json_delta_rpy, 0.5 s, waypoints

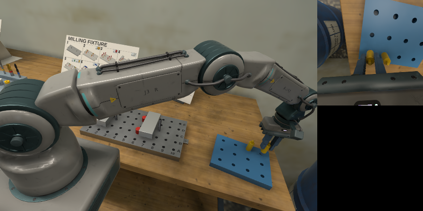R 418 -612 80, 1 0 -100, -10 100 0, 19. Base. Camera -131 -283 552, 80 15 -58, 25 -96 9

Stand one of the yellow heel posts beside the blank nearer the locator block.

{"arm": {"position": {"x": -40.0, "y": 120.5, "z": 41.6}, "rotation": {"roll": 0.0, "pitch": 0.1, "yaw": -2.0}, "grip": 0.08}}
